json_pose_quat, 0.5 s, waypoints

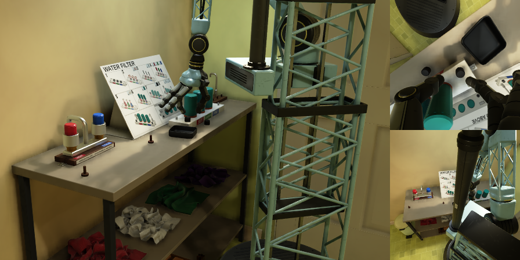R 335 321 933, 5 8 -100, -23 97 6, 49, tips 0 -37 176, 30 124 157, 0 35 178, -30 124 158. Camera -1373 762 1400, 92 -25 -30, -25 -97 3
{"arm": {"position": [0.335, 0.321, 0.933], "rotation": [0.032, -0.113, 0.992, 0.034], "gripper": 0.049, "thumb": [0.000, -0.037, 0.176], "index": [0.030, 0.124, 0.157], "middle": [0.000, 0.035, 0.178], "ring": [-0.030, 0.124, 0.158]}}

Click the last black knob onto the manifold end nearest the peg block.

{"arm": {"position": [0.357, 0.262, 0.929], "rotation": [0.028, -0.400, 0.915, 0.040], "gripper": 0.050, "index": [0.030, 0.124, 0.158], "middle": [0.000, 0.036, 0.178], "ring": [-0.030, 0.124, 0.157]}}
